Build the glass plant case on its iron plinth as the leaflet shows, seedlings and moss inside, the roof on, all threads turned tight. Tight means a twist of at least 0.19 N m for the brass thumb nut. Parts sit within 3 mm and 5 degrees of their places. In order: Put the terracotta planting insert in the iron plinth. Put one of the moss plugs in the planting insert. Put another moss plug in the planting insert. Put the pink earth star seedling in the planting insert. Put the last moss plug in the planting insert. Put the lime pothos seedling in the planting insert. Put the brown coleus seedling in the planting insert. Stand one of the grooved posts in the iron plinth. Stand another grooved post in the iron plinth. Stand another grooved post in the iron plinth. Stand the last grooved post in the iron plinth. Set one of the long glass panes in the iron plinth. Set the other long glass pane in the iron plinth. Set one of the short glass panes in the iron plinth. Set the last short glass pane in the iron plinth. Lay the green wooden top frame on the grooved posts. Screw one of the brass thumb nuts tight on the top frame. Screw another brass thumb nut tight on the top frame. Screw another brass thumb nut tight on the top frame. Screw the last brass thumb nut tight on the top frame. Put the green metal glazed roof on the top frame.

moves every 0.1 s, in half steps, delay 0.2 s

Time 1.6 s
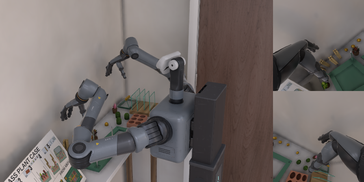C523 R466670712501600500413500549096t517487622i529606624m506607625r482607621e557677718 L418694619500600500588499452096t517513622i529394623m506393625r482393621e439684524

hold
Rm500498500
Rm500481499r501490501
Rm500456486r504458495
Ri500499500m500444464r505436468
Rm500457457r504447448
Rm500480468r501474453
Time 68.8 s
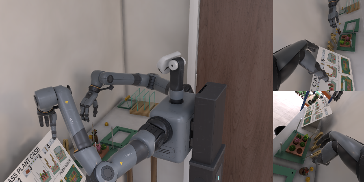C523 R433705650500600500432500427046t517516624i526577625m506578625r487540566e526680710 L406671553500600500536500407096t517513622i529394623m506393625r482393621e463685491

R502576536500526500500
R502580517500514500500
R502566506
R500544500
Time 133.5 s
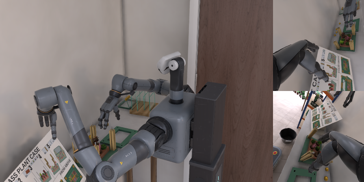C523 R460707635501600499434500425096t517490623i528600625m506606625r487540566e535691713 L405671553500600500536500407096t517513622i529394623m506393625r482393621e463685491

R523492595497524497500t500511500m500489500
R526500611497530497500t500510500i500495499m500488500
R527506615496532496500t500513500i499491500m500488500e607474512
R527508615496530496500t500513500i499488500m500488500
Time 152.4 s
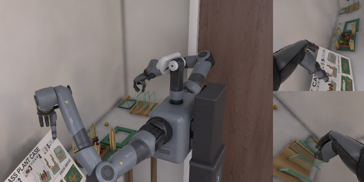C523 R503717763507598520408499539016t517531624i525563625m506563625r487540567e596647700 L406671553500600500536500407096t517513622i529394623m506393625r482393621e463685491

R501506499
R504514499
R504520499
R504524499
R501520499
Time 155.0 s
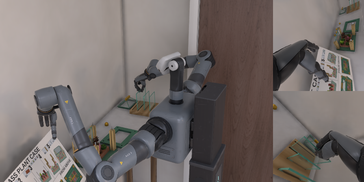C523 R503712763506598521408498539000t516539623i524554625m506554624r487540560e597645698 L406671553500600500536500407096t517513622i529394623m506393625r482393621e463685491

R493400477500486500500
R486424451499470499500
R478448424500454500500t503519493i499491496r500501498
R469470402500442500500
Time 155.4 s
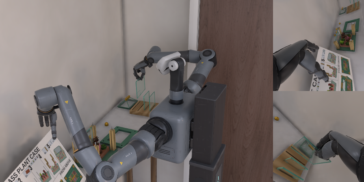C523 R501691757504598521404498527000t516539623i524554625m506554624r487541558e599644695 L406671553500600500536500407096t517513622i529394623m506393625r482393621e463685491

R465484389500436500500
R464490387499432501500
R463492389499432501500
R464492387497432500500
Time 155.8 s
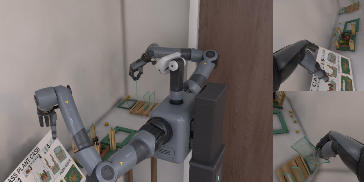C523 R494686735493598521402497481000t517539623i524555624m506554624r487542556e601645695 L406671553500600500536500407096t517513622i529394623m506393625r482393621e463685491

R464490387497432500500
R464490387497432500500
R461490387497430500500
R461490387499430501500
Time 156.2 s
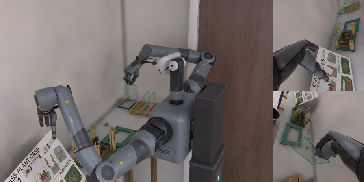C523 R486684710484598514424497435000t517539623i524555624m506554624r487542556e595649702 L406671553500600500536500407096t517513622i529394623m506393625r482393621e463685491

R463492389499432501500e418522546
R463492389499434499500e404520542
R463488389499434499500
R463490389497432500500
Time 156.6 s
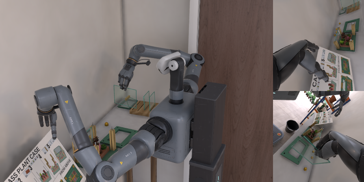C523 R477681685479598504466496406000t517539623i524555624m506554624r487542556e577654712 L406671553500600500536500407096t517513622i529394623m506393625r482393621e463685491

R461490390497432500500
R461488390497432500500e358518497
R461488390500434500500e358508479
R463488389500434500500e355506460
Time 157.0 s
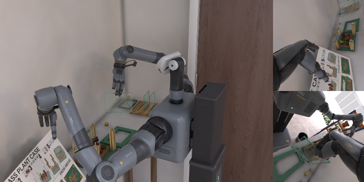C523 R468679661481598492517495402000t517539623i524555624m506554624r487542556e548660715 L406671553500600500536500407096t517513622i529394623m506393625r482393621e463685491

R463490389497434500500e358504442
R461490387497434500500e366498424
R461494390500436500500e379494409
R464502393500438500500e389496396
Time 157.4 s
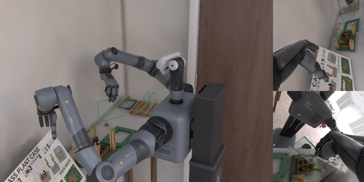C523 R460677636488598482563494423000t517539623i524555624m506554624r487542556e517660703 L405671553500600500536500407096t517513622i529394623m506393625r482393621e463685491

R471516410500446500500e415504404
R480536435499460501500e447508432
R487544464499478501500
R495542488
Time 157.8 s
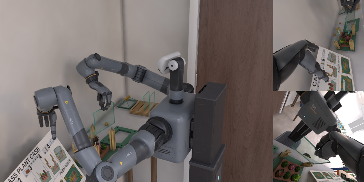C523 R453681616497598479589493454000t517539623i524555624m506554624r487542556e498660683 L405671552500600500536500407096t517513622i529394623m506393625r482393621e463685491

R500530500
R503512500
hold
hold
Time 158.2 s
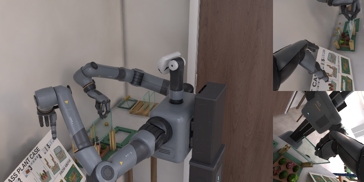C523 R452688615497598479590493457000t517539623i524555624m506554624r487542556e497664682 L406671553500600500536500407096t517513622i529394623m506393625r482393621e463685491

R500498500500498500500
hold
hold
R501500499501498501500
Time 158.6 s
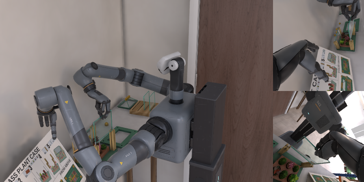C523 R452688615497598479590493458000t517539623i524555624m506554624r487542556e497664682 L405671553500600500536500407096t517513622i529394623m506393625r482393621e463685491

R500504497503494500500
R500508497503492500500
R500508497503492500500
R500510497503494500500
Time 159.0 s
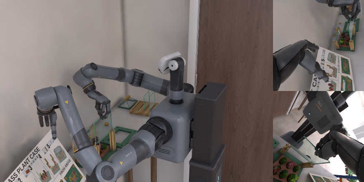C523 R452689614497598480592494461000t517539623i524555624m506554624r487542556e496664681 L406671553500600500536500407096t517513622i529394623m506393625r482393621e463685491

R501510499
R500510500
R501508501
R501506501
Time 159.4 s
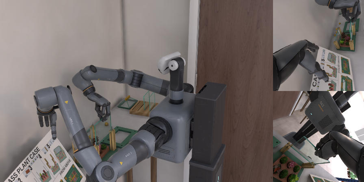C523 R452691614498598481593495463000t517539623i524555624m506554624r487542556e495665680 L406671553500600500536500407096t517513622i529394623m506393625r482393621e463685491

hold
hold
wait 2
R501518499
R501540499
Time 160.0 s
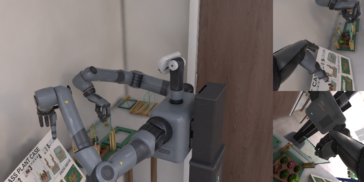C523 R452692614498598481593495463000t517539623i524555624m506554624r487542556e496666680 L406671553500600500536500407096t517513622i529394623m506393625r482393621e463685491

R500560500499498499500t504519493i499489496m500492496r500501500e501524507
R499572501
R501576501
R503574500
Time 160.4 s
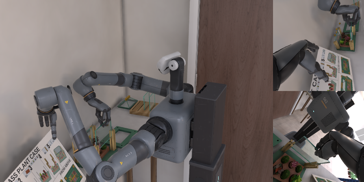C523 R452702614499598481593494464000t517540623i524555625m506554624r486542556e496671682 L406671553500600500536500407096t517513622i529394623m506393625r482393621e463684491

R500558500
R500540500
R501524499e500508500
R501514499e500502500
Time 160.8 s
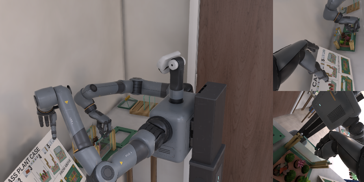C523 R452717614499598481593494464000t517539624i524555625m506554624r486543556e496679682 L405671553500600500536500407096t517513622i529394623m506393625r482393621e463685491

Re500500500
hold
R500502500500498500500
hold
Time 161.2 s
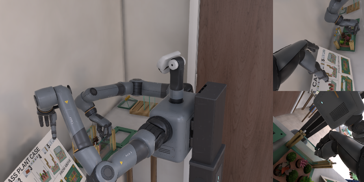C523 R452720614499598481593494464000t517539624i524555625m506554624r486543556e496679682 L406671553500600500536500407096t517513622i529394623m506393625r482393621e463685491

R500502500500500500500
Rt502514495i499492497m500494498
Rt501505498i500497499m500498499
R500500500t500499500i500501500m500501500
Rt500499500i500501500
Rt500499500i500502500m500502500
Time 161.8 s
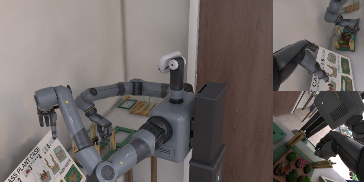C523 R452720614499598481593494465000t517538624i524556625m506555625r486543556e496679682 L406671553500600500536500407096t517513622i529394623m506393625r482393621e463685491

Rt500498500i500502500m500503500
R500498500t500494500i501506500m500506500r500499502
R501484501t500493500i501506500m500507500r500499505
R504466507500504500500m500505500r500497507
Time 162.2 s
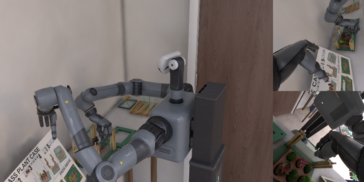C523 R452720614499598481593494465007t517536624i525559625m506558625r486543557e496679682 L406671553500600500536500407096t517513622i529394623m506393625r482393621e463685491

R511452525500516500500r500498507
R520446547501528499500t500499500r500499505e539472556 Le500502500
R531452571501544499500r500500503e563474580
R540464590501556499500e589482595
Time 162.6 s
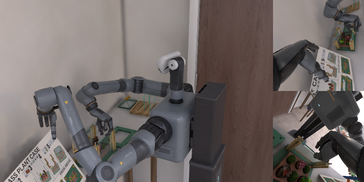C523 R454710619497598482589494454017t517530624i525563625m506563625r487540565e501674689 L405671552500600501536501407096t517513622i529394623m506393625r482393621e463685491

R545478602503564497500r500500501e612490596
R545490605503566497500e625484584
R542500602502564496500
R542506602502564496500
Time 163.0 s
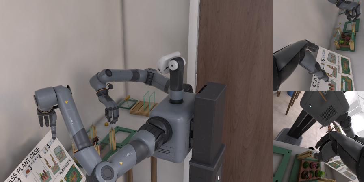C523 R465705644489599488553495416017t517530624i525563625m506563625r487540566e524671709 L406671553500600500536500407096t517513622i529394623m506393625r482393621e463685491

R542508602502564496500
R542508602500564494500e636472518
R541506603500564494500e629460501
R541508603502564496500
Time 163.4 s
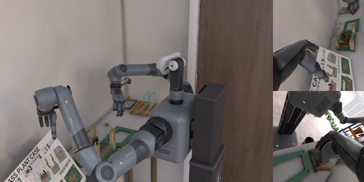C523 R473706663488599493513495401017t517530624i525563625m506563625r487540566e555667717 L406671553500600500536500407096t517513622i529394623m506393625r482393621e463685491

R541508600500564494500
R539508601500564494500
R541508603499564496500
R541508603499564496500
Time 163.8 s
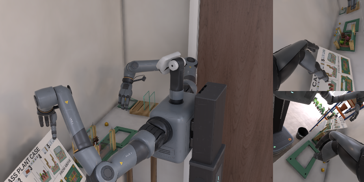C523 R483708689490600500458496409017t517530624i525563625m506563625r487540566e580658712 L406671553500600500536500407096t517513622i529394623m506393625r482393621e463685491

R541506603499564496500
R539508601499564496500
R541508603499564496500
R539508604499564499500
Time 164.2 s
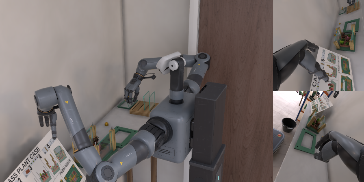C523 R493710712494600502420496440017t517530624i525563625m506563625r487540566e595649702 L406671553500600500536500407096t517513622i529394623m506393625r482393621e463685491

R540508606499566499500
R541508603497564497500
R541508603497564497500
R539510601496564498500
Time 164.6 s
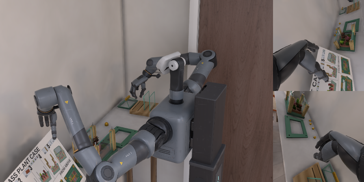C523 R501711732496600502402497480017t517530624i525563625m506563625r487540566e600644695 L406671553500600500536500407096t517513622i529394623m506393625r482393621e463685491

R539510599497562500500
R534510590499556499500
R526512568500542500500
R516512542500528500500
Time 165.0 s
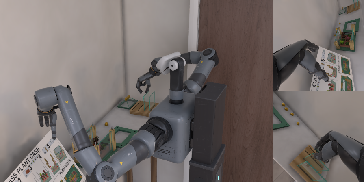C523 R510713754498600501404498526017t517530624i525563625m506563625r487540566e599642694 L406671553500600500536500407096t517513622i529394623m506393625r482393621e463685491

R507508520500514500500
hold
hold
hold
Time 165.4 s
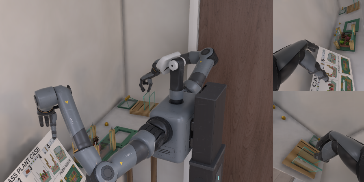C523 R512715759498600501408498539017t517530624i525563625m506563625r487540566e599641694 L406671553500600500536500407096t517513622i529394623m506393625r482393621e463685491

R501508499
R503518497501500499500
R501528499
R501534499
R500528500
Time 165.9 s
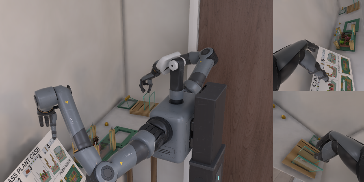C523 R512719759498600502408498539017t517530624i525563625m506563625r487540566e598641695 L406671553500600500536500407096t517513622i529394623m506393625r482393621e463685491

R500518500
hold
R501502499
hold
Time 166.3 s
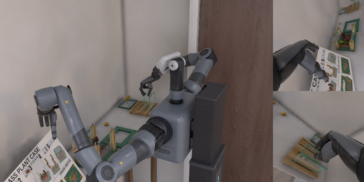C523 R512723759498600501408498539017t517530624i525563625m506563625r487540566e598642696 L406671553500600500536500407096t517513622i529394623m506393625r482393621e463685491

hold
Rt500504500i500496500m500497500
Rt500506500i499494500m500495500
Ri499494500m500495500
Rt500506500i499493500m500495500
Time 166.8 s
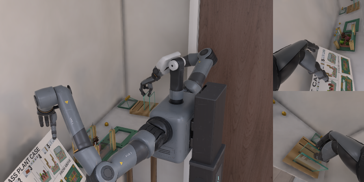C523 R513723759498600502408498539014t517532624i525562625m506562625r487540566e598642696 L406671553500600500536500407096t517513622i529394623m506393625r482393621e463685491

Rt500505500i499493500m500495500
Rt500505500m500495500
Rt500501500
Rt501509497i500494497m500497498r500500499
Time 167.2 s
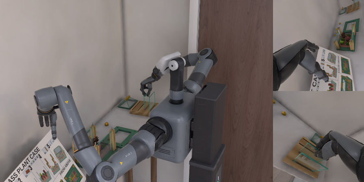C523 R513723759498600502408498539002t517537624i524555626m506556625r487540566e598642696 L406671553500600500536500407096t517513622i529394623m506393625r482393621e463685491

Rt502517493i499491496m500495496r500500497
Rt503522491i499489495m500493495
Rr500500497
R500496500i499488495m500492496r500500497
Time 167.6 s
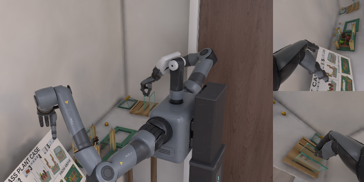C523 R513723759498600502408498539000t517539623i524554625m506555624r487540564e598642696 L406671553500600500536500407096t517513622i529394623m506393625r482393621e463685491

R499482499
R498464494500498500500r500500497
R489450478500492500500
R478442458500484500500r500500497
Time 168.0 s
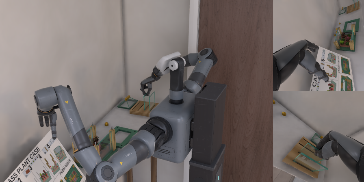C523 R512721759498600502408498539000t517539623i524554625m506554624r487540561e598641694 L406671553500600500536500407096t517513622i529394623m506393625r482393621e463685491

R467448433500476500500
R456460414500468500500
R450468405500464500500r500501499
R448470402500464503500
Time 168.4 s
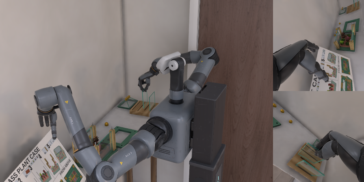C523 R507710748498600502403498525000t517539623i524554625m506554624r487540558e601640691 L406671553500600500536500407096t517513622i529394623m506393625r482393621e463685491

R446470400499464501500
R447470398499462501500r500501499
R446472400499462501500
R445472399499464501500
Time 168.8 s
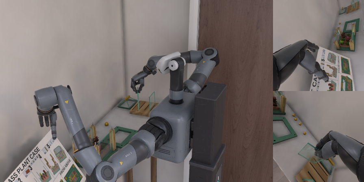C523 R495703726497600501400497498000t517539623i524554625m506554624r487541557e600642693 L406671553500600500536500407096t517513622i529394623m506393625r482393621e463685491

R448470399499464501500
R449470401499464501500
R446470400499462501500
R446472400499464501500
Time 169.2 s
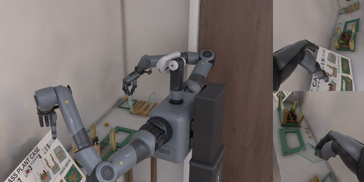C523 R483697704496600500405496470000t517539623i524554625m506554624r487542557e594648702 L406671553500600500536500407096t517513622i529394623m506393625r482393621e463685491

R446472400499464501500
R446470400499464501500e400550546
R446470400499464501500e386540534
R448470399499464501500e380532521
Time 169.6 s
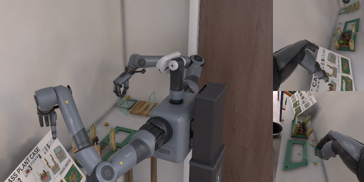C523 R469690679496600498419496442000t517539623i524554625m506554624r487542557e575660714 L406671553500600500536500407096t517513622i529394623m506393625r482393621e463685491

R448470399499464501500e379526508
R446470400499464501500e374518494
R449476403499464501500e375510480
R453482408499466501500e388504471
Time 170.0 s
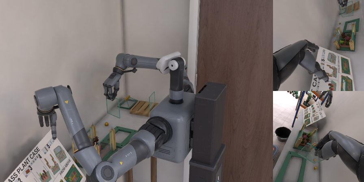C523 R459684660496600497435495424000t517539623i524554625m506554624r487542557e547666716 L406671553500600500536500407096t517513622i529394623m506393625r482393621e463685491

R462500424499472501500e417506472
R473518446499482501500
R487530474499490501500
R496530493
